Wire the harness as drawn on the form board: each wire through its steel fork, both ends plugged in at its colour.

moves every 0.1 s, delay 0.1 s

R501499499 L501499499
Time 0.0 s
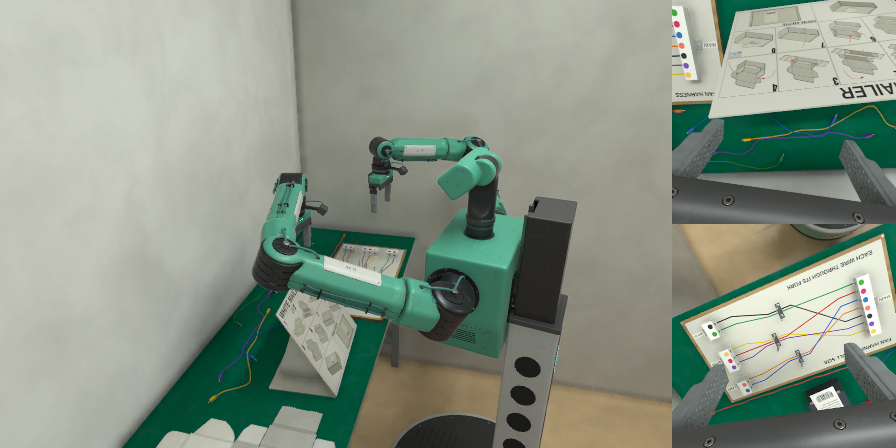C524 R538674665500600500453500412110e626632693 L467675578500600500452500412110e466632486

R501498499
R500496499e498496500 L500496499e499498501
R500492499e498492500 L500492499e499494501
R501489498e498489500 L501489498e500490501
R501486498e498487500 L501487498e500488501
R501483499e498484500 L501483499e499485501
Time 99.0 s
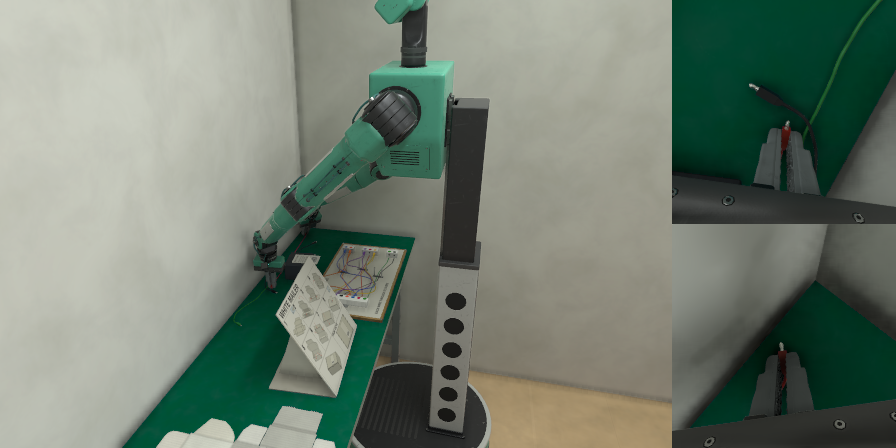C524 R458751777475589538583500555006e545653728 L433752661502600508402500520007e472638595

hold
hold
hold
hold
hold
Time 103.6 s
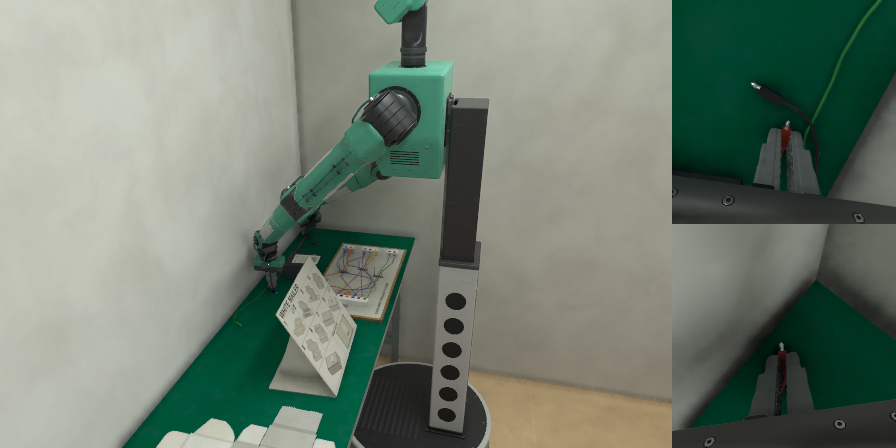C524 R458750777475589537583500555006e547653728 L433751661502600509402500520007e470638593

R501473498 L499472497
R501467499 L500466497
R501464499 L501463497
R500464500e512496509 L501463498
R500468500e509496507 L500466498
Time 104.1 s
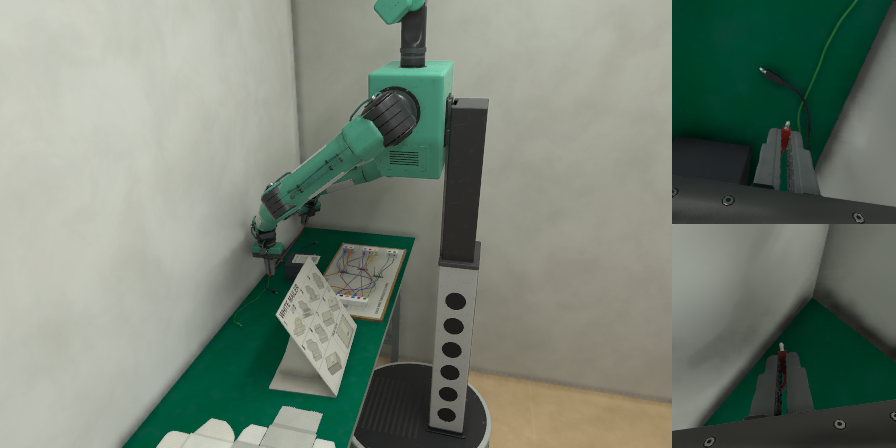C524 R458734777475589538583500555008e556651734 L433734661502600509402500520007e457630580

R500476499e505497505 L500475499
R501485499 L501485499
R501493499 L502493499
hold
hold
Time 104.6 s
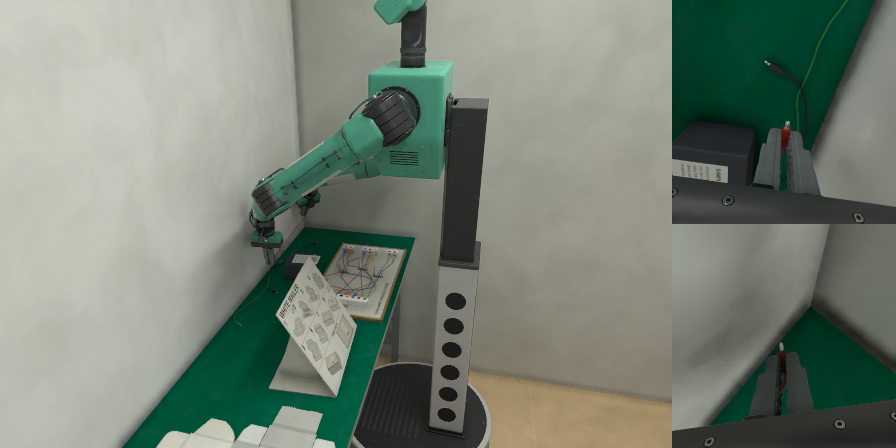C524 R458727777476589538583500555006e559650736 L433727661502600509402500520007e454627577

hold
hold
hold
hold
hold
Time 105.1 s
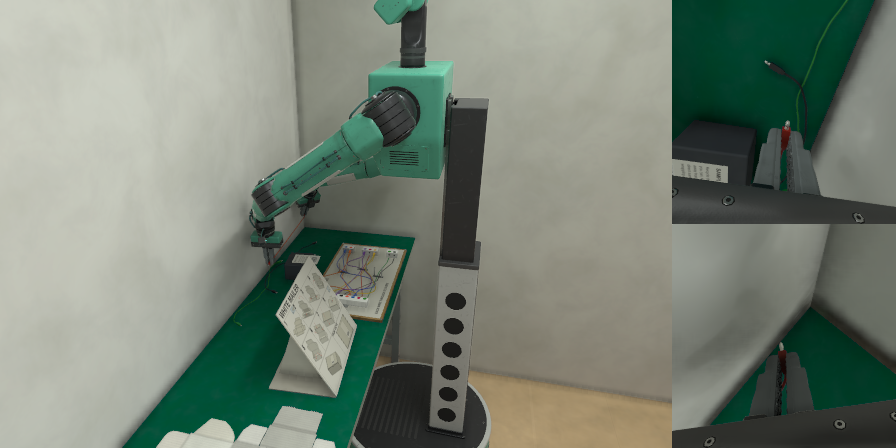C524 R458727777475589538583500555006e559650736 L433727661502600509402500520007e454627577

hold
hold
hold
R506497497501501501500 L506497496
R512496495501502501500 L513496493
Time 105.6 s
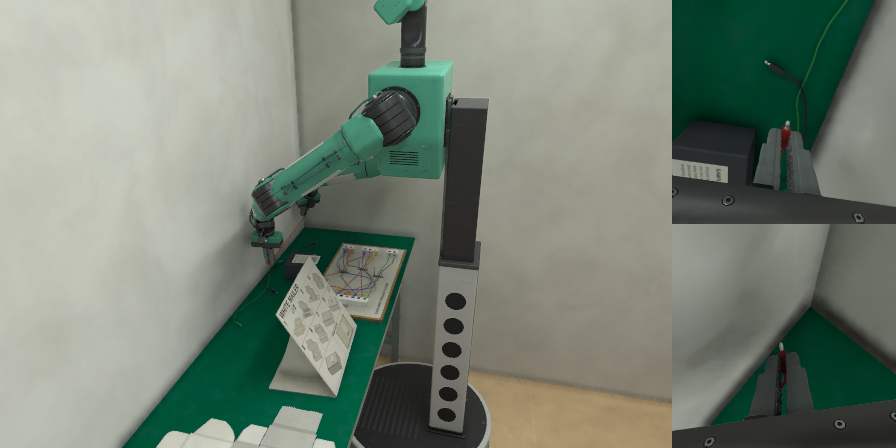C524 R458727777475589538584500555006e560651736 L434727660502600509402500520007e454627576

R523493491500505500500 L523493489e495496485
R533490487500508500500 L534490485e494496480
R542487483501510500500 L543487482e495497475
R547487480500512500500 L549487479500499500500e497499474
R548487480500512500500 L550487478
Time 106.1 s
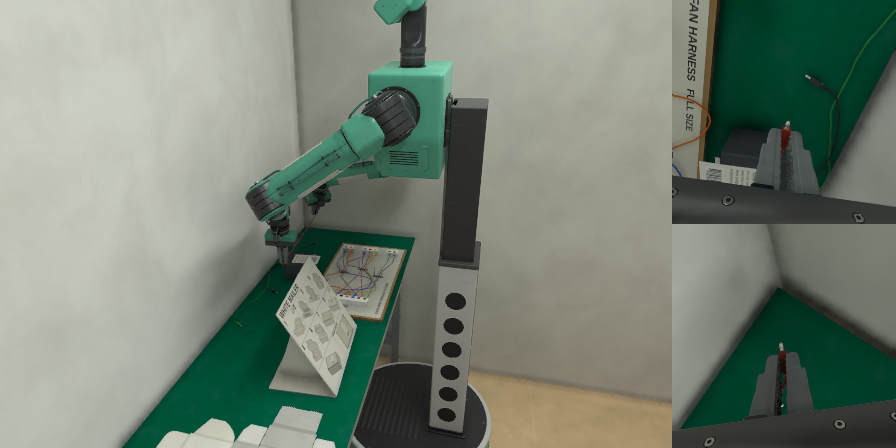C524 R476722769481589541591500541006e577652735 L452722652501600509402500519007e451625564

R548488480500512499500 L551488478
R548490478500513499500e537501488 L550490477
R548492476501513500500e536502484 L549493476
R547496473501513500500e534502481 L549496473
R546500471500513500500e531502479 L548500471500499500500
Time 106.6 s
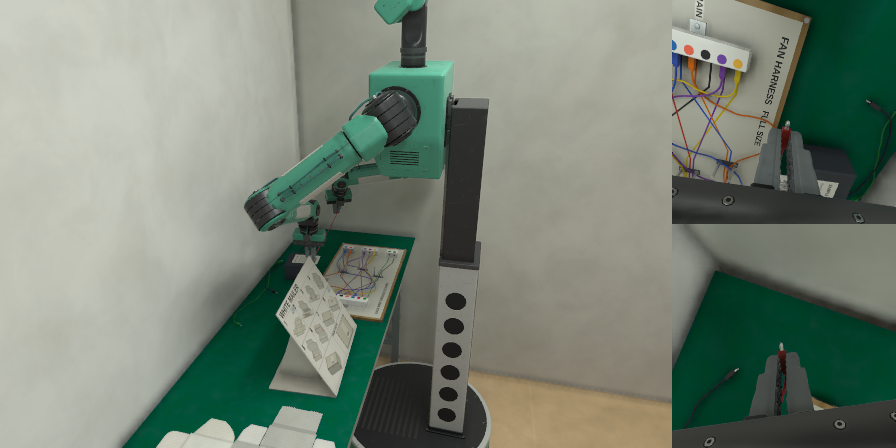C524 R502717757491589545598500519006e598651728 L479717640502600509402500519007e453628552

R544505469500514500500e528504476 L545506468
R541510467500514499500e524505472 L542511466
R537515465500513499500e520506469 L539516464
R533518464500512500500e518506468 L536520463
R529518466500511500500 L532520466
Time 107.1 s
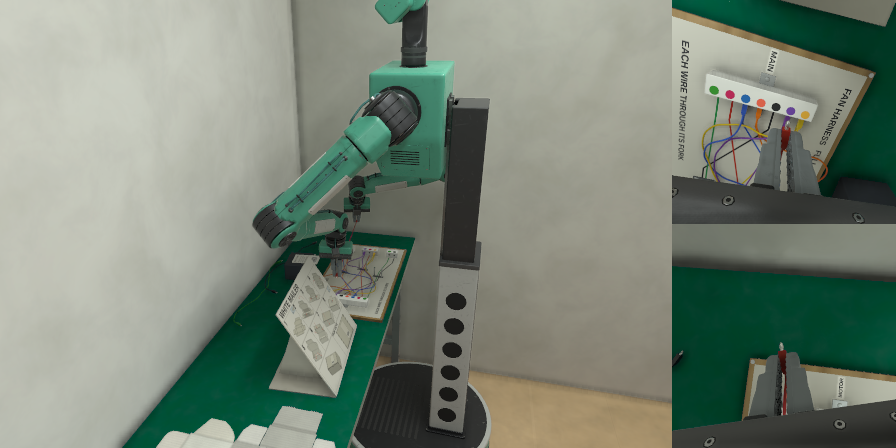C524 R522723739502589546600500495006e612654713 L501724621501600509402500518007e461635539

R525515471500509500500 L527517472500499500500
R518511480500507500500 L519512480
R511507488500504500500 L511507488
R505503495500502499500 L505503494
hold
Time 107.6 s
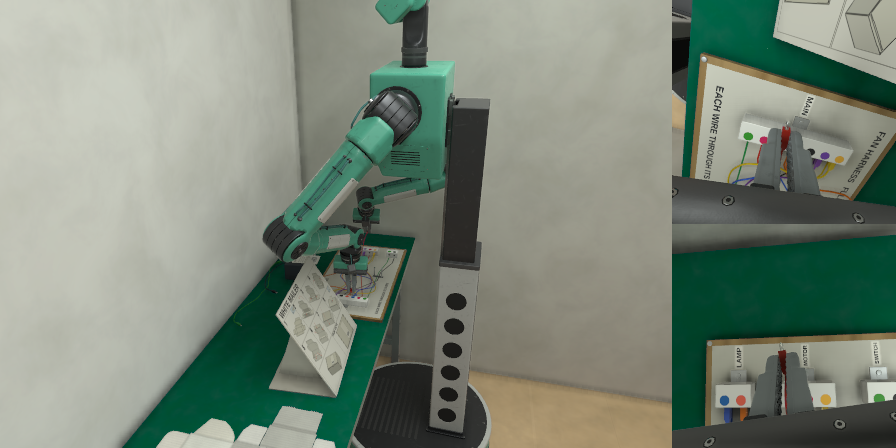C524 R531729730508589545599500483006e616655704 L510730612501600509402500517007e466639532

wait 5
R501500500 L501500500
hold
hold
hold
R501503499 L501503500
R501507499500500501500 L501507499
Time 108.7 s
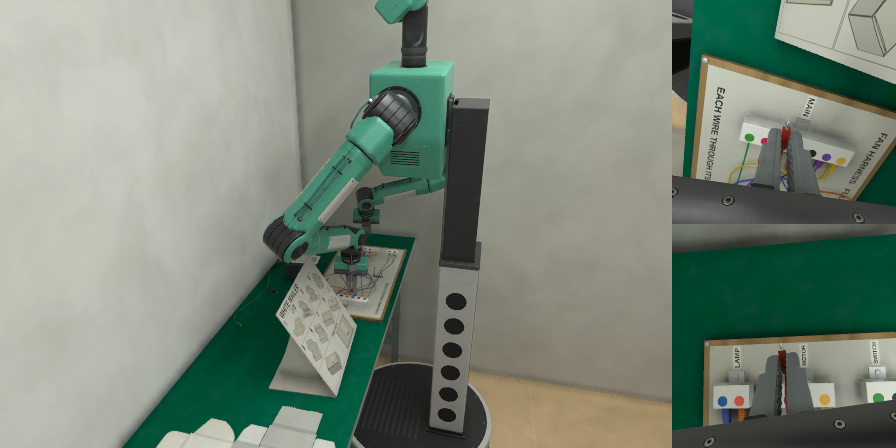C524 R531729730508589545599500484006e615655704 L510730612502600509402500517007e467639533

R501513499 L501513499499500500500e501503506
R501518500 L501519499e502505507
R501520500 L501521499e505507506
R501519500 L501520499e506507504
R501515499500501501500 L501515499
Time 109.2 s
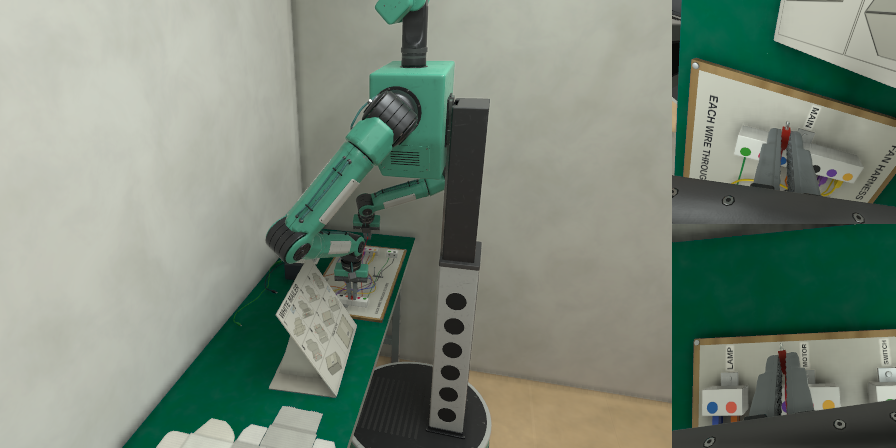C524 R531739730507589545599500484006e613656703 L510740612502600508402500517007e469642536

R500509498 L501509500
R500504494500501500500 L503504504500501500500
R500501487500502500500 L506501511500502500500
R500500476500503500500 L510499523500504500500
R500499466500505500500 L514499532500505500500
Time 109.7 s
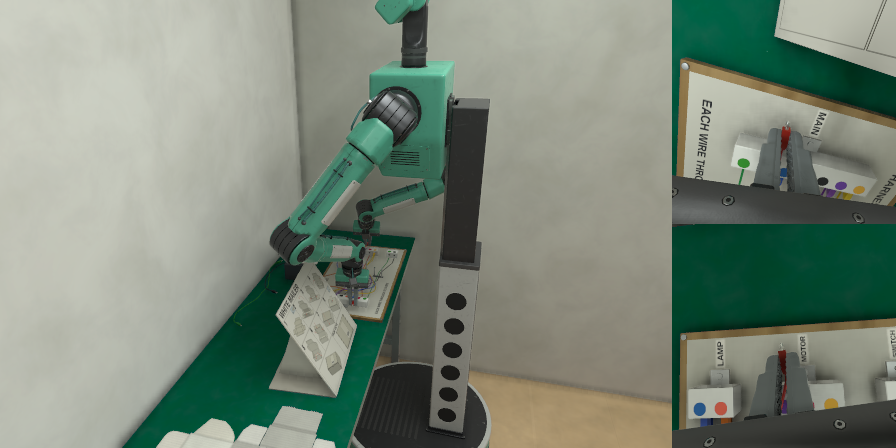C524 R530742726508589545598501481006e612658699 L512743615502600508402500520007e470645541

R500499461500506500500 L515499535500505500500e503509536
R500500463500505500500 L515500533500505500500e504507535
R500503473500504500500 L511503524500504500500e505506526
R500507485 L507506514500503500500e505505515
R501509494 L502509504e504503506
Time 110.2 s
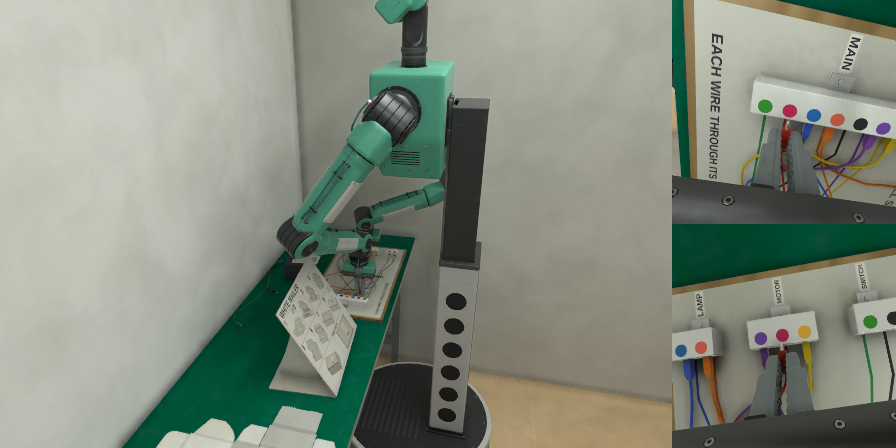C524 R530742709512589544596501472006e610661688 L518744631503600508404501528007e473649556

R502509500 L500509498e503502501
R502506502 L500506497e501501499
L501502498
hold
hold
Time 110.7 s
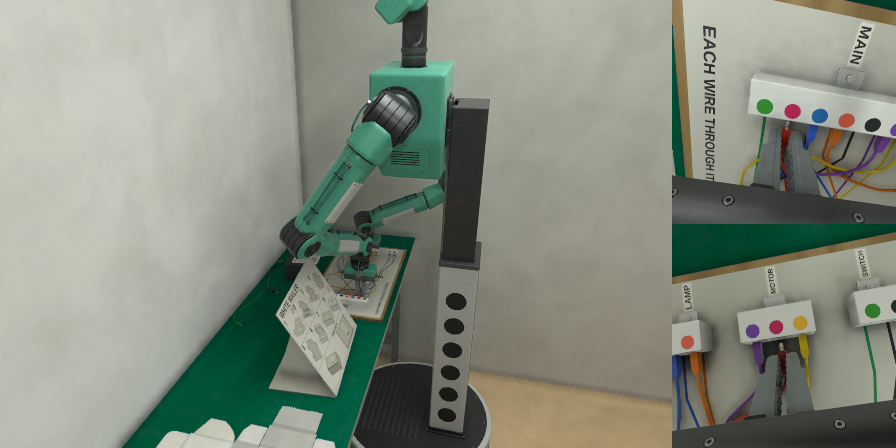C524 R530746709512589544596501472006e609661688 L518747631503600508404500529007e474650556

R501499502500501499500 L499500496
R501499505 L498500493
R502499508 L497500491500500501500
R503499510501500500500 L498500490
R504499513 L497500487498500501500
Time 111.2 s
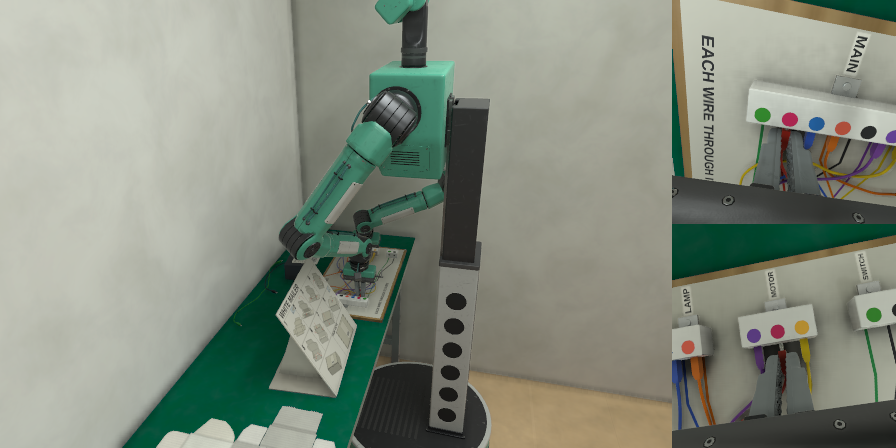C524 R530746710513590542596500472006e609661689 L518747629502600509404500529007e473649554

R505500516504500499500 L497500487
R505500516
hold
hold
L499500493
L499500495
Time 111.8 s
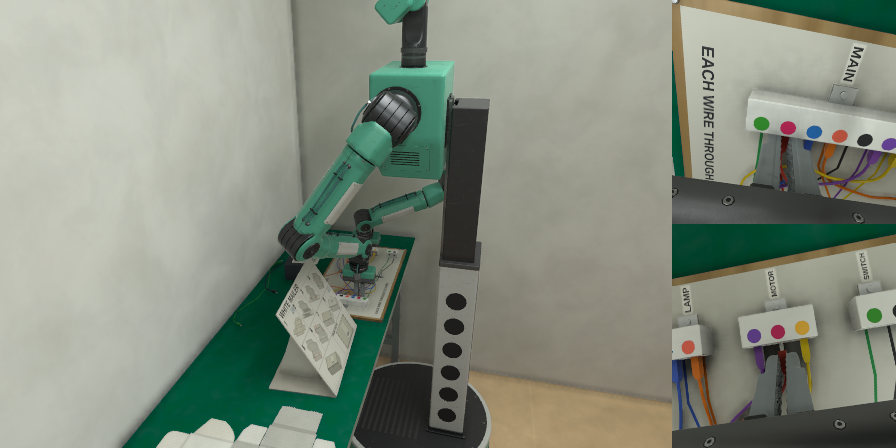C524 R530746710512590541596500472006e610661689 L517747628502600509404500529007e473649553

L500500497
L500501498498499501505
L500500499
hold
hold
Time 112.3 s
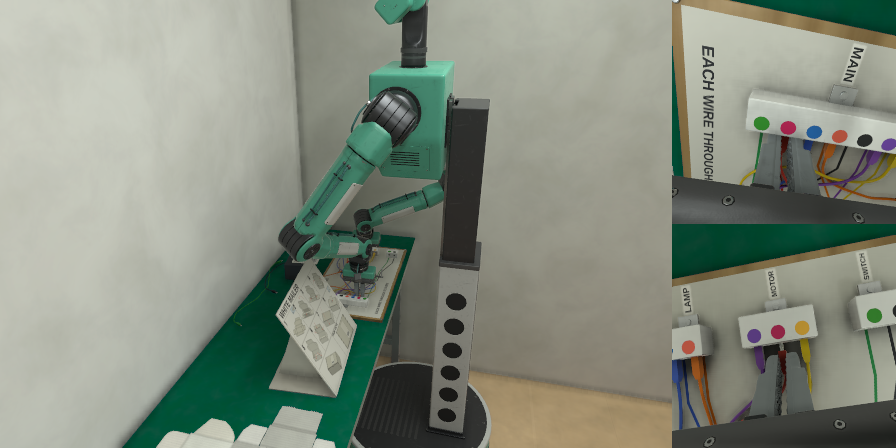C524 R530746710512590541596500472006e610661690 L517747628502600508404499528007e474649554

hold
hold
hold
hold
L500500500498500500500
L501501503497500501500
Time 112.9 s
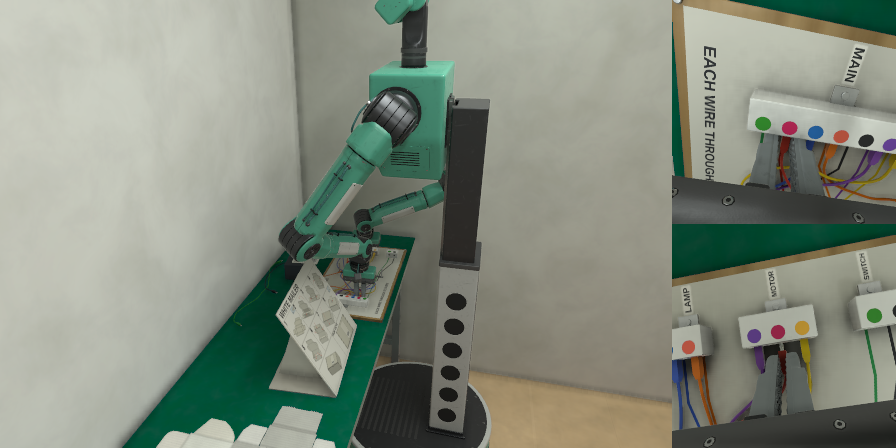C524 R530746710512590541596500472006e610661690 L517747627502600507404500529012e474649554

L502501508496500502500
L504500511495500501500
L504499511496500501500
L503500508497500501500
L502500503
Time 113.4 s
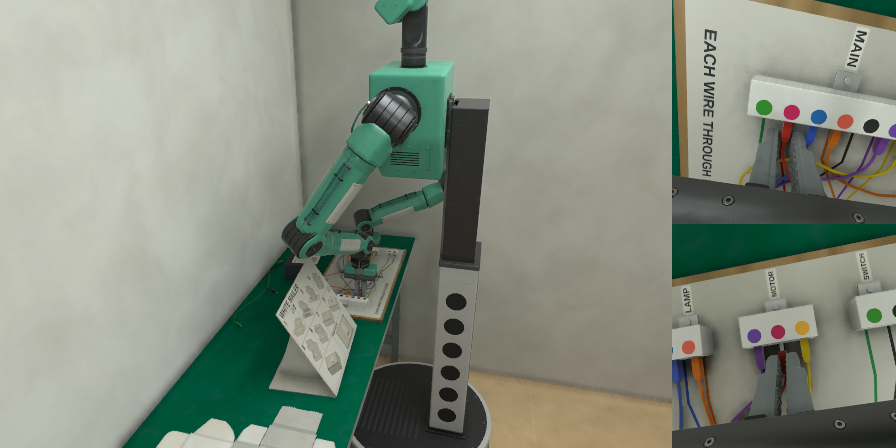C524 R530746710512590541596500472006e610661690 L518748631500600500404500529012e475651561

hold
L501499501500500500488
hold
hold
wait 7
R505500516506501498500
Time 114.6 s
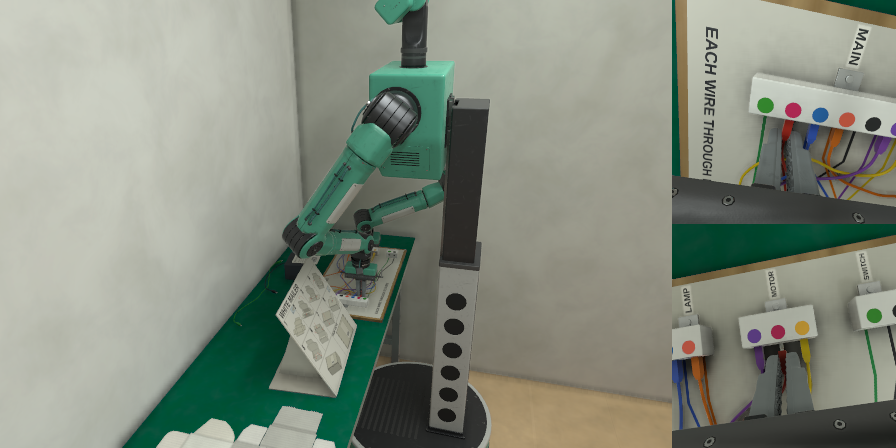C524 R530746710512590542596500472006e610661690 L518748631500600500404500528006e475651561

R505499515507501498500
R505500517507501498500 L500500500
R506500520 L500500498
R507501524506500499500 L499500495499500501500
R508501527507500498500 L498500493
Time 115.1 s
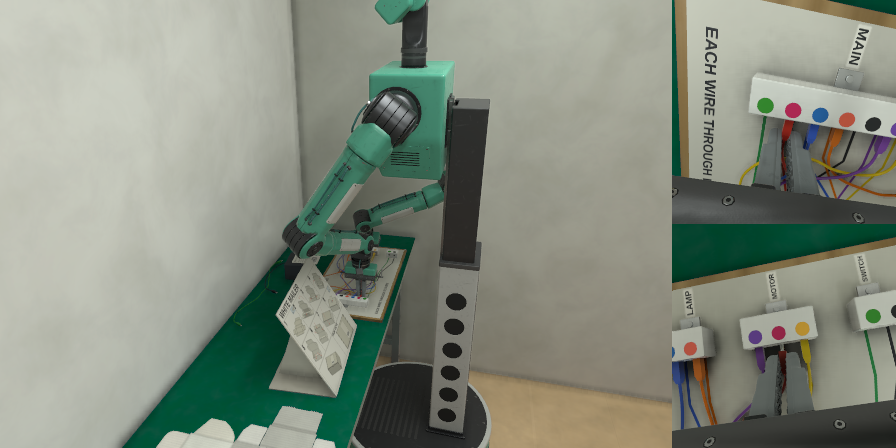C524 R530745710513589543596500471006e609661689 L518748631500600502404500528006e475651560

R509503529 L498501491497500501500e496497499
R510504530 L497501490496500501500
R510506528 L497501489
hold
R501500501500500500500 L501500501500500500500
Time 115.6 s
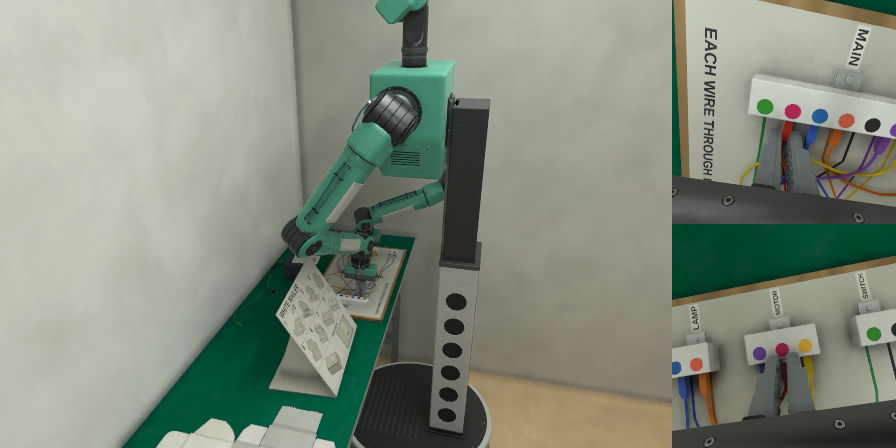C524 R531743714514588545596500471007e610661691 L518748631501600502404500529006e475650560

hold
hold
hold
R500500500
hold
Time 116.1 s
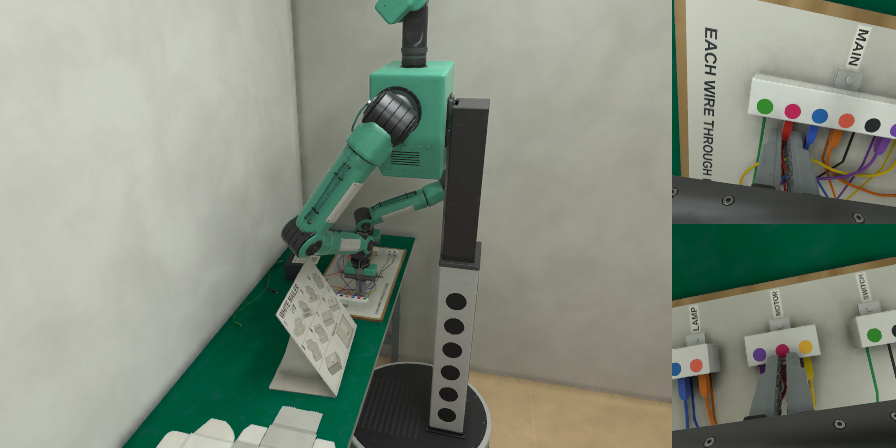C524 R531744714514588545596499471006e610661691 L518748631501600502404500528006e475650560

R500500497499500501500
R499500493
R498501491498499501500
R498503492
R499506494
R499507495
